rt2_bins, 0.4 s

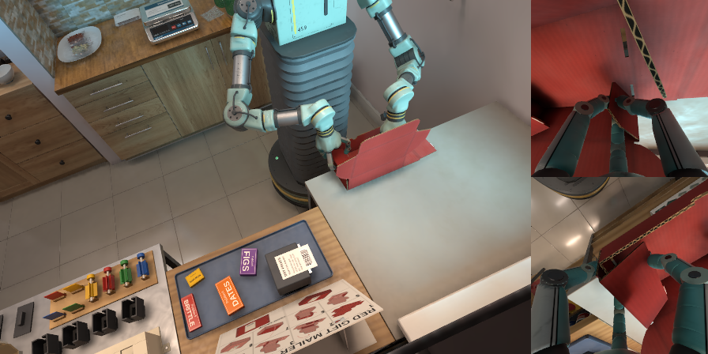R 467 -87 837, 14 17 -98, 84 51 20, 69, tips 0 -37 146, 47 24 144, -33 18 145. L 526 123 819, 31 -11 -94, -32 92 -22, 0, tips 0 4 143, 3 -9 146, -6 -8 146. Base. Camera 1108 -426 1802, -57 6 -82, 32 93 -16

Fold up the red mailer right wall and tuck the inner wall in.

0 127 128 122 112 106 128 158 128 128 128 128 128 128 128 128 128 127 128 128 128 128 128 196 128 128 128 128 128 128 128 128 128 128 128 128
